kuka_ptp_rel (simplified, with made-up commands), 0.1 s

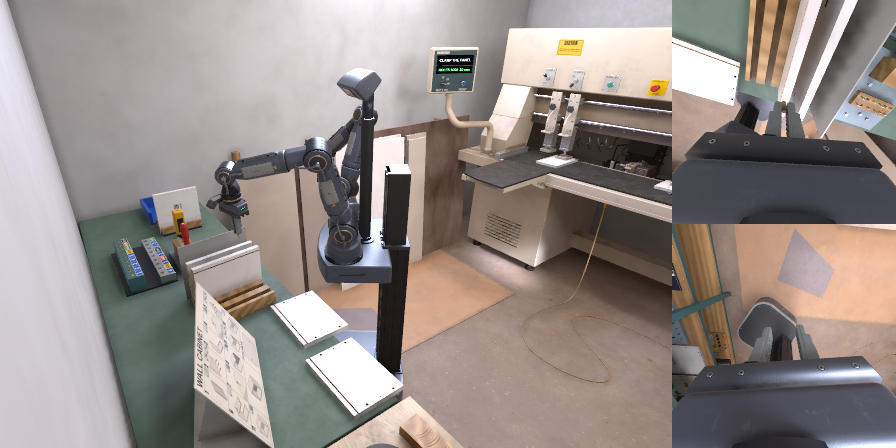R joints 24 -17 -31 133 -27 48 6, 150 -418 156, 0 0 -100, -71 -71 0, 34. L joints -1 15 -5 86 -15 80 51, 443 297 290, -3 -8 -100, 78 -62 2, 6. Torso joints 577. Base. Camera 42 1611 946, 3 -90 -43, -100 -3 -1

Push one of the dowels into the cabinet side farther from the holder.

L: PTP_REL {A1 2.16, A2 -2.19, A3 -1.08, A4 2.35, A5 -0.01, A6 -1.02, A7 -4.22}
L: GRIP(0.0)
